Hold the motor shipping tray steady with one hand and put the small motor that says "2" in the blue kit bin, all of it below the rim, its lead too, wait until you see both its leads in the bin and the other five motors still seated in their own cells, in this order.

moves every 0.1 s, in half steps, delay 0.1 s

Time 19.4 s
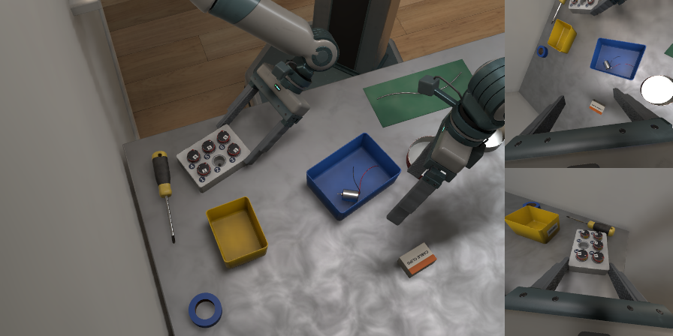C564 R488777404436562455442500582093e462693460 L565738356466592481544533584119e661668411

hold
L500498500
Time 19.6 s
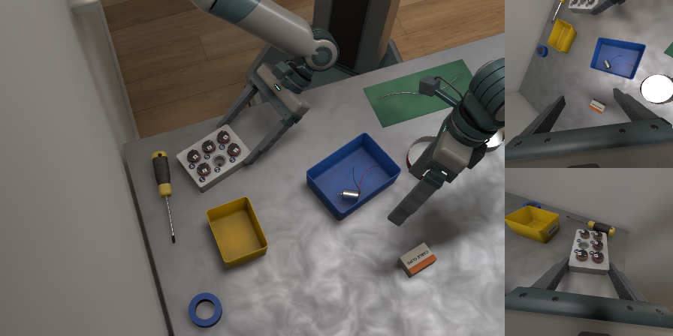C564 R488777404436562455442500582093e462693460 L565738356467592481544533584119e661668411

L500498502
hold
hold
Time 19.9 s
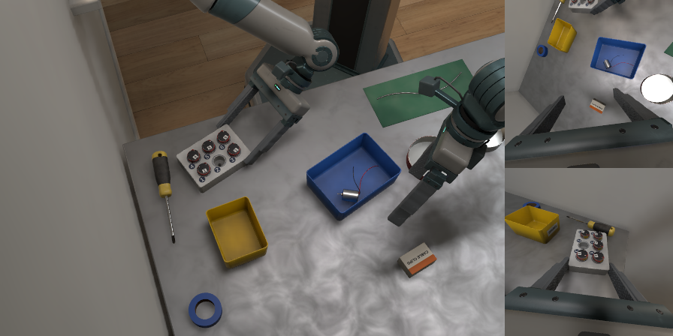C564 R488777404436562455442500582093e462693460 L565738355467592481544533584119e661668411

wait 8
R498498502500500500521
hold
